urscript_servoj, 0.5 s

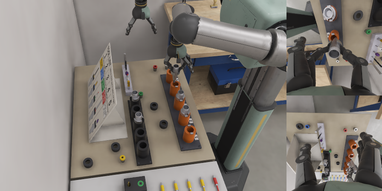R joints 136 71 -140 120 -78 9 -47, 418 -410 1134, 0 1 -100, -100 1 0, 126, tips 0 -75 145, 23 74 147, 0 74 147, -23 74 147. L joints 101 -17 -106 101 -68 11 10, 301 -150 1068, -7 2 -100, 95 -31 -7, 24, tips 0 23 144, 23 -79 145, 0 -19 145, -23 -78 145. Torso joints 906. Base. Camera 707 760 1951, -17 -65 -74, -97 24 1
servoj([2.3665, 1.2458, -2.4396, 2.0873, -1.3636, 0.1540, -0.8119]) # right
rq_move(0) # right
set_thumb([0.000, -0.075, 0.145]) # right
set_index([0.023, 0.074, 0.147]) # right
set_middle([0.000, 0.074, 0.147]) # right
set_ring([-0.023, 0.074, 0.147]) # right
servoj([1.7671, -0.2966, -1.8523, 1.7659, -1.1918, 0.1847, 0.1750]) # left
rq_move(207) # left
set_thumb([0.000, 0.023, 0.144]) # left
set_index([0.023, -0.079, 0.145]) # left
set_middle([0.000, -0.019, 0.145]) # left
set_ring([-0.023, -0.078, 0.145]) # left
set_torso([0.906])
set_base([0.000, 0.000, 0.0000])

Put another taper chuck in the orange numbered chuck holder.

servoj([2.3662, 1.2459, -2.4393, 2.0884, -1.3632, 0.1535, -0.8111]) # right
servoj([1.7390, -0.3374, -1.8701, 1.7578, -1.1835, 0.1579, 0.1930]) # left
rq_move(236) # left
set_thumb([0.000, -0.003, 0.133]) # left
set_middle([0.000, 0.016, 0.127]) # left
set_base([0.000, 0.000, -0.0005])
